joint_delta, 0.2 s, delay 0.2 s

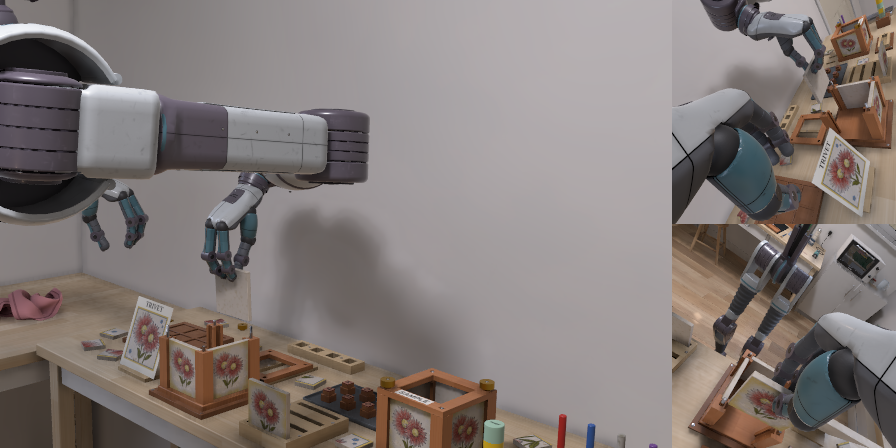R joints 93 1 -95 72 120 -99 -113, 542 189 247, 0 0 -100, -99 -10 0, 3, tips 21 46 152, 34 69 154, 7 70 154. L joints 133 111 -129 121 104 -51 -40, 434 473 271, 13 -12 -98, -71 68 -17, 36, tips 22 -30 153, 34 -86 155, 9 -86 154. Torso joints 561. Base. Camera -369 -1225 652, 63 76 -18, 77 -64 2

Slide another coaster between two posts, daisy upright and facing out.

R491479491468500483506497t504533485i496483492m500483492 L500500500499501500499501t500500500i500501500m500500500 B500500500
